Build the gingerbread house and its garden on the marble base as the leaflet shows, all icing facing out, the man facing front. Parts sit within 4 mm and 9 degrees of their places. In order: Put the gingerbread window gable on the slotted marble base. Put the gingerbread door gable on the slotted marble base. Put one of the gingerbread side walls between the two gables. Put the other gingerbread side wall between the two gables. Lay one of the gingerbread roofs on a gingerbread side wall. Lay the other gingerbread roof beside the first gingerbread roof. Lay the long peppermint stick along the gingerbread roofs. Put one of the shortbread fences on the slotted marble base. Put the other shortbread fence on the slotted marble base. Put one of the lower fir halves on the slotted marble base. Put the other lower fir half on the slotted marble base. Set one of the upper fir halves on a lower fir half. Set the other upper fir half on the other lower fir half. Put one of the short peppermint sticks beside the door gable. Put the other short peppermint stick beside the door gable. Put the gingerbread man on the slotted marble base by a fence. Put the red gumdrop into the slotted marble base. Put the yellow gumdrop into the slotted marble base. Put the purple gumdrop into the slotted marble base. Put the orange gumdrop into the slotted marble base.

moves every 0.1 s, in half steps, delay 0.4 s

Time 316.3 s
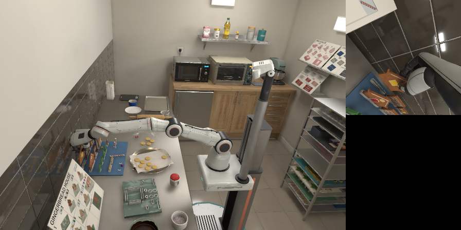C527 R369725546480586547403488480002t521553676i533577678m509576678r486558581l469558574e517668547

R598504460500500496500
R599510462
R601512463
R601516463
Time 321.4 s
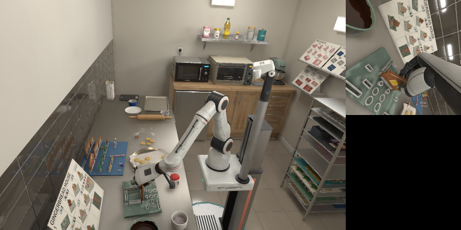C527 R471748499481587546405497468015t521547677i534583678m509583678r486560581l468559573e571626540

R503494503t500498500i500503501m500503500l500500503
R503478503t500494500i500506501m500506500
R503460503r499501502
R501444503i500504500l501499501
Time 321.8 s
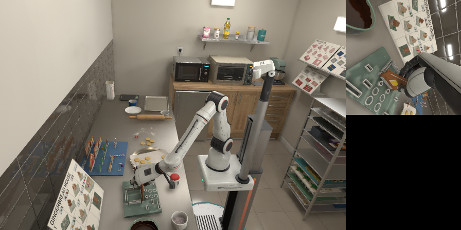C527 R471748499481587546405497468017t521547677i534585678m509586678r486556588l470556582e571626540

R501438503r500501502
R500440504501506498500
R500446504499514497500
R499462504496522499500
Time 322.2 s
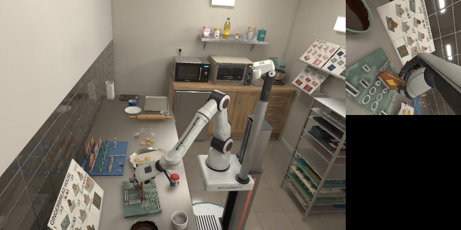C527 R471741499481587546405496468028t521541677i534591678m509592678r486556592l469556584e574624544

R498482506496530500500t500504500i500496500m500497500
R497494507496536500500t501503500i500498500m500499500
R498498506496538499500t501506499i500497499m500498499r499501498l500501498
R499500504496538499500t500501500i500499500m501500500r499500500l500501500
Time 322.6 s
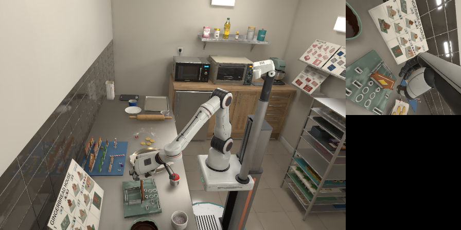C527 R472730500485588546403497474029t521541677i534592678m509592678r486557593l470555585e577623546

R497502503496538500500t500503499i500497499m500498499
R497500503495536502500t500500501i500499500m500499500l500500501
R499500504495536502500t500501500m499500500
R500500504496536500500t500504499i500499500m500499500r500501498l501500498
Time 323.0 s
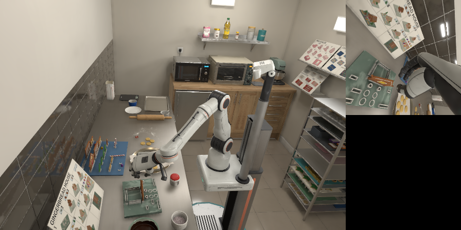C527 R472729500498590545400497501022t522546676i534589678m509590677r486557592l470556584e573624542

R499500504496536500500t500501500i500501501m500501501r500500501l501500500
R499500504495536502500t500499500i500500501m500498500
R499500504497536503500t500497501m500499501
R500500504497536503500m500498500
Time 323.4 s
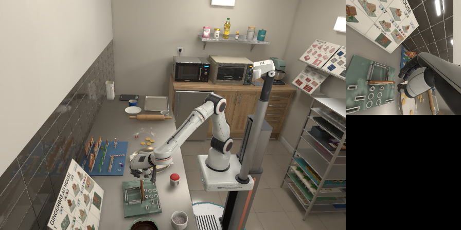C527 R472730500509592539404496529020t521546677i534587678m509589677r486557593l469556584e567628537

R500502504497536503500i500500499
R500502504497536503500
R500500504497536503500
R500500504497536503500
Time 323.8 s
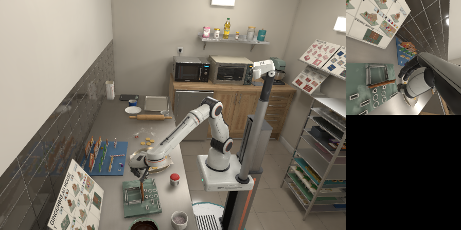C527 R472730500517593532416496555020t521546677i534587679m509588678r486557594l470556584e562631533

R500500504497536503500
R500500504498536506500
R502500505498536506500
R503502503499536504500
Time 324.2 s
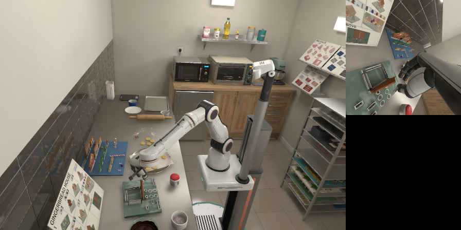C527 R472731500522595523435497576020t521546677i534587678m509587678r486557594l470556584e557635529

R503500503499536504500
R503500503499536504500
R503500503498536506500
R501502503498536506500
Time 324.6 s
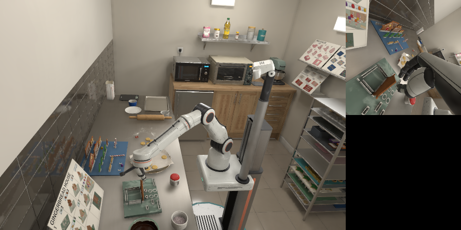C527 R472731500523596515458496591020t521546677i534587678m509587678r486557594l470556584e552639527

R503502503500536504500
R502500505500536504500
R503500503499536504500
R503500503500538504500
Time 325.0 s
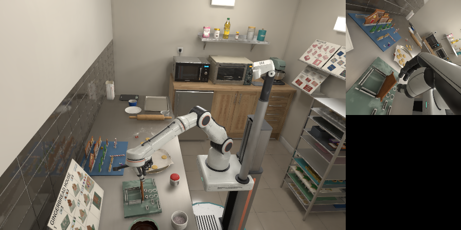C527 R472732500522597507485496599020t521546677i534587678m509587678r486557594l470556584e547643526

R503502503502536505500
R503502503502536505500
R503500503500536504500
R503500503500536504500
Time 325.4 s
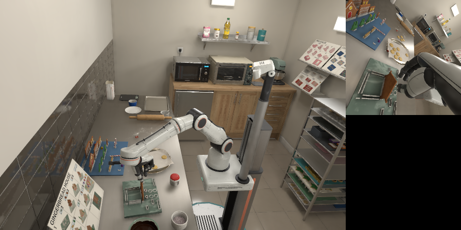C527 R472732500519598501514496599020t521546677i534587678m509587678r486557594l470556584e542647525

R503500503502536505500
R503500503502536505500
R503502503503536503500
R502500505503536503500
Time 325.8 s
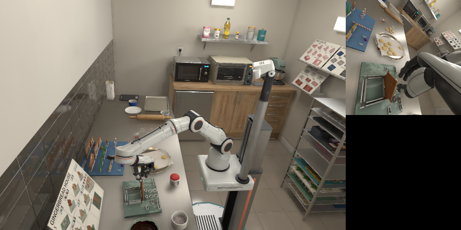C527 R472733500514599498544496590020t521546677i534587678m509587678r486557594l470556584e538651525

R502500505503536503500
R503500503503536503500
R503500503503536503500
R501500503505538504500
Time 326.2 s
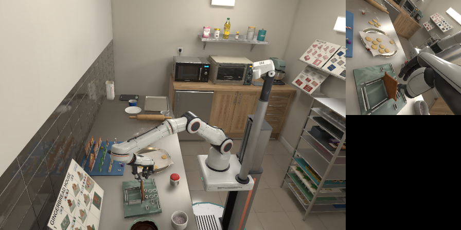C527 R472733500510599497564496577020t521546677i534587678m509587678r486557594l470556584e535653526

R501500503505536504500
R500500504504536501500
R500500504504534501500
R500500504501528503500
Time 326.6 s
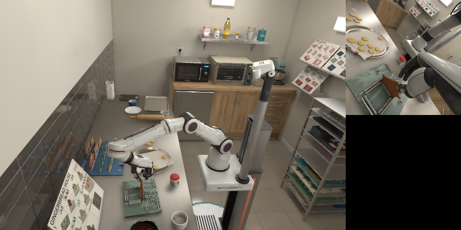C527 R472734500506600498583496555020t521546677i534587678m509587678r486557594l470556584e532655528

R501498503501522503500
hold
hold
hold
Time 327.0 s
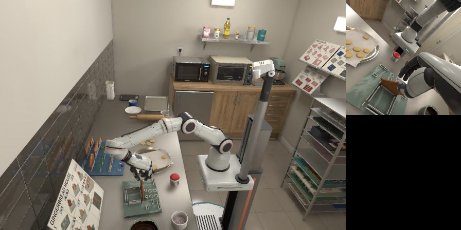C527 R471734500504600501596496529020t521546677i534587678m509587678r486557594l470556584e530656531

R503498503
R503502503
R501514503
R501528503
R501542503
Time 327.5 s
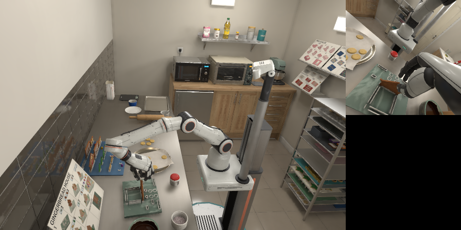C527 R471734500504600501597496524020t521546677i534587678m509587678r486557594l470556584e530656531

R501550503
R501544503
R503530503
R503512503
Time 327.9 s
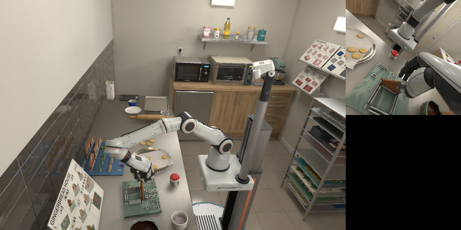C527 R471738500504600501597496524020t521546677i534587678m509587678r486557594l470556584e529657531

hold
R501498503
Rt500503500i500498500m500497500
Rt500506500i500496500m500495500
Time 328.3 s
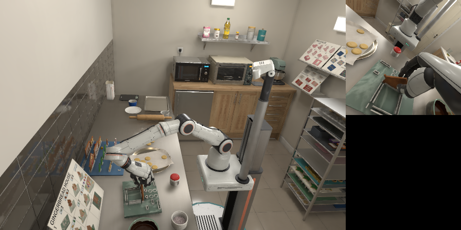C527 R471748501504600502597496525020t521546677i534587678m509587678r486557594l470556584e528659530

Rm500495500
Rt500505500i500496500m500495500
Rt500505500i500496500m500495500
Rt500505500i500496500m500495500
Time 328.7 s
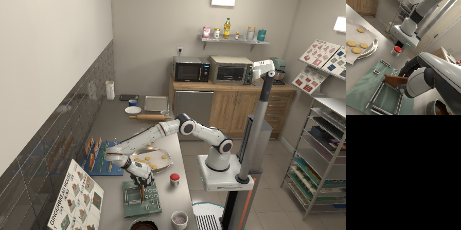C527 R471748501504600501597496525018t522547677i534587678m509586678r486557594l470556584e528659531

Rt500505500i500496500m500495500
Rt500500499i500496500m500500499
Ri500496500
Rt500504499i499500500m500497499
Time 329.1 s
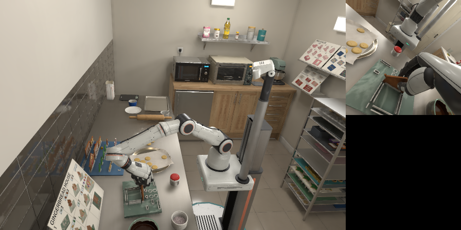C527 R471748501504600501597496525007t522553677i534582678m509580678r486557594l470556584e528659531

Rt500510498i499499499m500495499r500501498l500500499
Rt501513497i499498499m500494499r500500496l500500496
R502494501t501513496i499496498m499494497r500500496l501500496
R501478503m499493497r500500496l501501496
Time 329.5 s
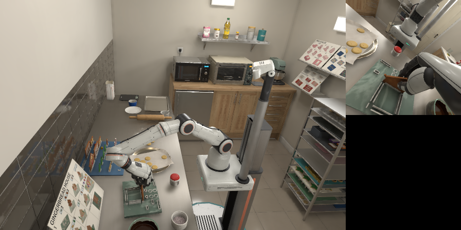C527 R471748501504600501597496525004t522553677i534578678m509579678r486557594l470556584e528659531

R501460503r500500496l501501496
R500456500500492500500r500501496
R497468497500482500500t501511497r500501496l500501497
R494484493500472500500r500501496l500501497
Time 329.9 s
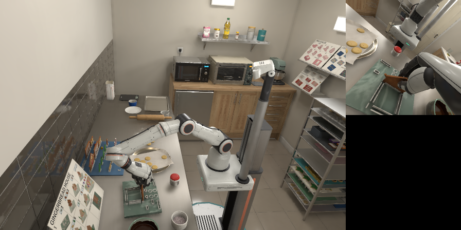C527 R471748500504600501597496525002t522556677i533579678m509578679r486557591l470556581e528659531

R493496495501466498500
R494502498501464498500r500501496l500501497
R494500500502462501500
R495496502502462501500
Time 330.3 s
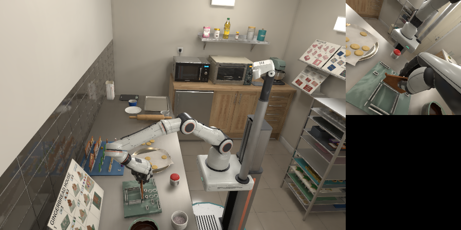C527 R470740500503600501595497531001t522556677i533579678m509578678r486557586l470557577e529658530

R497496501502464501500r499502498l500501499
R495496502499464502500
R495494502499462502500
R495494502502464501500
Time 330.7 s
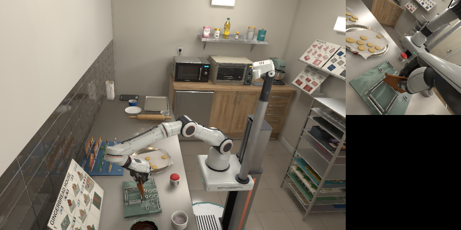C527 R468739499503600502581496559001t522556677i533579678m509578678r486558581l469559573e530660525

R495494502502464501500
R497494503500464500500
R497494503500462500500
R495494502501464503500
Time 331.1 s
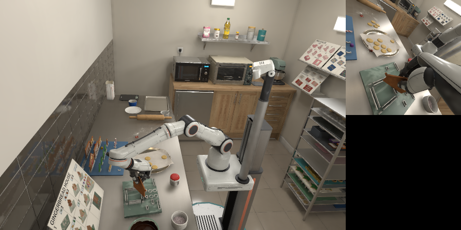C527 R467739499503600502564497577001t522556677i533579678m509578678r486560580l469560573e533657524

R496492500501464503500
R497492503499464502500t500510497m500493497r500501499
R497492503500464500500
R497492503500462500500
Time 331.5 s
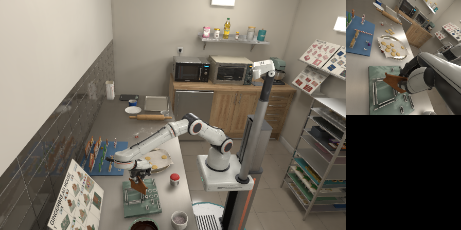C527 R465738499502600503537496593001t522556677i533579678m509578678r486560580l469560573e539652523

R495492502499462502500
R494492504499464502500
R496492505499464502500
R497494503501464503500
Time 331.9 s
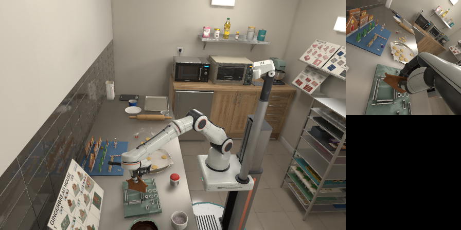C527 R463737499501600504510496599001t522556677i533579678m509577678r486561579l469560573e544646524

R495494502501464503500m499492496
R495494502500464500500
R494494504500464500500
R495494502499464502500
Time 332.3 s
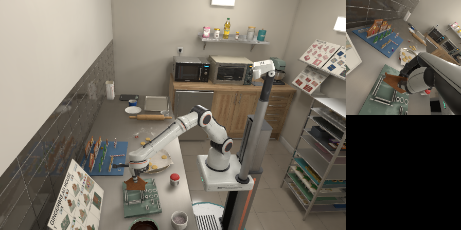C527 R462736499500600504485496599001t522556677i533579678m509577678r486561579l469560573e549641527

R495496502499464502500
R495496502499462502500
R495496502497464501500
R495496502497464501500
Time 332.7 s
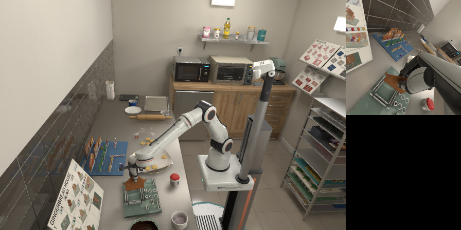C527 R460736499499600504458496591001t522556677i533579678m509577678r486561579l469560573e554636530

R493498501499464502500
R491500501499464502500
R491500501499462502500
R493500501499462502500
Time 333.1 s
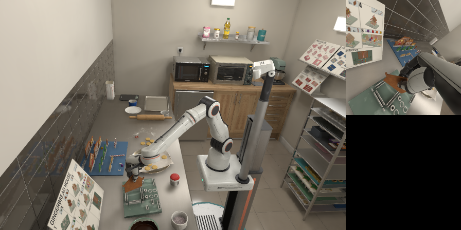C527 R459736499498600503434496575001t522556677i533579678m509577678r486561579l469560573e560631535

R493500501497464501500
R491502501497464501500
R489502500497464501500
R489504500499464502500
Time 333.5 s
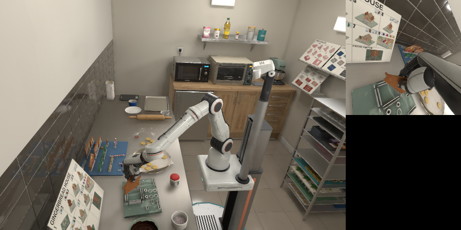C527 R456736499497600503416496554001t522556677i533579678m509577678r486561579l469560573e563628540

R489506500499464502500
R488508497497464501500
R486508497498462499500
R488510497498464499500t499510497i500496499
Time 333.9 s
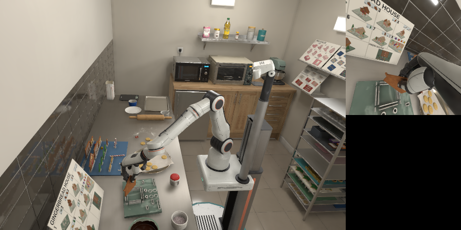C527 R454737498497600502404496528001t522556677i533579678m509577678r486561579l469560573e566626544

R486510497497466501500
R488508497497472501500
R490506498497478501500
R496504500497488501500
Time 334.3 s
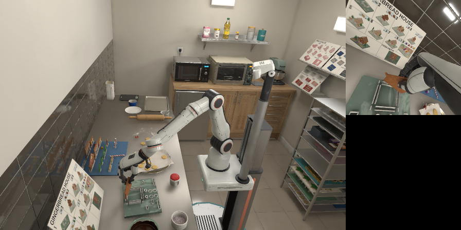C527 R452739496497600501400497499001t522556677i533579678m509577678r486561579l469560573e565626547

hold
hold
hold
hold
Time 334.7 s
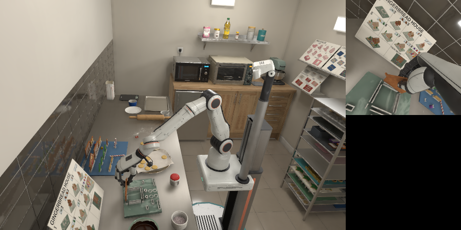C527 R449742495496600500403496478001t522555677i534579678m509577678r486561579l469560573e562627548

R501498503500498500500
R502498501501494498500
R502500501499494497500
R502502501499494497500
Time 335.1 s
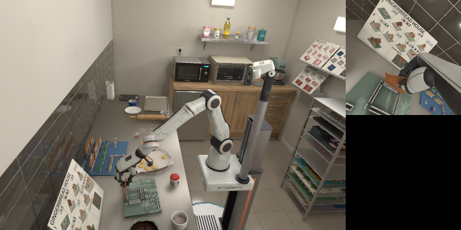C527 R449742495496600499403496476001t522555677i534579678m509577678r486561579l469560573e562627548

R501500503501492498500
R499500502501492498500
R501506503
R504514501
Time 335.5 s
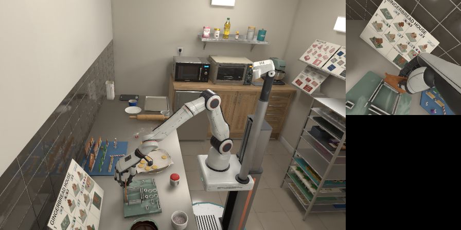C527 R449743495497600499404497472001t522555677i534579678m509577678r486561579l469560573e561627548

R504518501
R502520501
R501512503
hold
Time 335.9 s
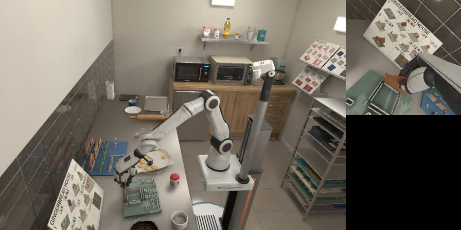C527 R448744495499600500405499468001t522555677i534579678m509577678r486561579l469560573e560628548

R503498503
hold
Rt499507498i500497499m499494497
Rt500503499i500499500m500498499
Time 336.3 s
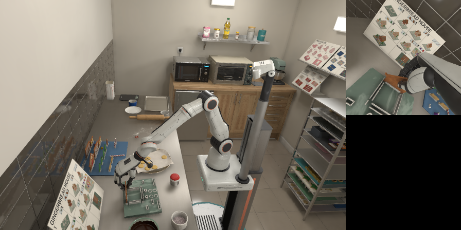C527 R448748495499600500405499468001t522555677i534579678m509577678r486561579l469560573e558629547

Rt500499500i500501500m500501500
Rt500499500i500502500
Rt500498500i500502500m500502500
Rt500498500i500503500m500503500
Rt500494500i500505500m500506500r500499502l500499502
R502498501t500494500i500505500m500506500r500496504l500500504
Rt500496499i500502500r500497509l501498505
